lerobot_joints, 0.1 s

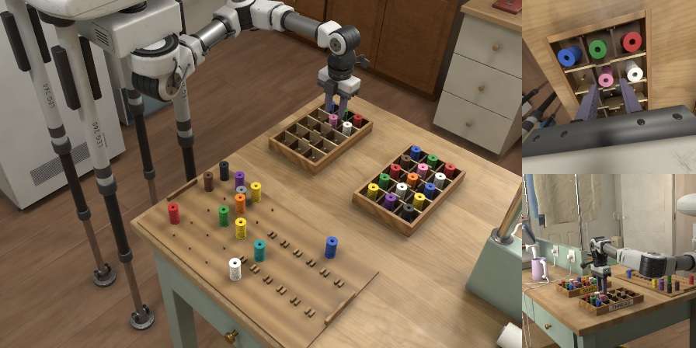R joints -102 97 82 105 81 96 86, 560 367 985, 0 0 -100, 100 1 0, 35. Torso joints 641. Base. Camera 1236 -663 1874, -50 53 -69, 73 69 1
{"j1.pos": -101.7, "j2.pos": 96.7, "j3.pos": 82.3, "j4.pos": 104.6, "j5.pos": 81.3, "j6.pos": 95.8, "j7.pos": 85.8, "grip.pos": 32, "t1.pos": 640.9, "forward.pos": 0.0, "left.pos": 0.0, "turn_left.pos": 0.0}

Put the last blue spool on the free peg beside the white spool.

{"j1.pos": -97.4, "j2.pos": 98.8, "j3.pos": 80.7, "j4.pos": 105.1, "j5.pos": 78.8, "j6.pos": 96.7, "j7.pos": 80.6, "grip.pos": 35, "t1.pos": 640.7, "forward.pos": -0.1, "left.pos": 0.0, "turn_left.pos": 0.0}
